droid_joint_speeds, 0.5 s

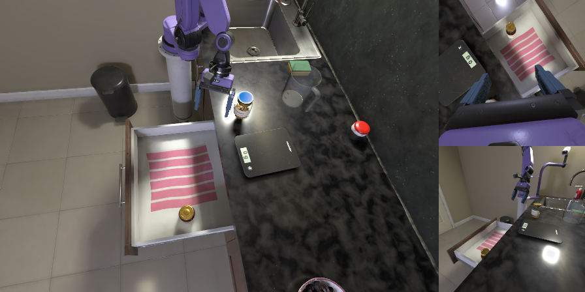R joints 29 -11 -6 143 -43 31 -95, 343 -223 1042, 17 -43 -89, -93 -37 0, 94. Camera 574 -612 1663, -19 42 -89, 81 57 9

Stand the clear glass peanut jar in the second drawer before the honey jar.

[-0.58, -0.13, -0.05, -0.11, 0.21, 0.45, 0.40, 0.00]
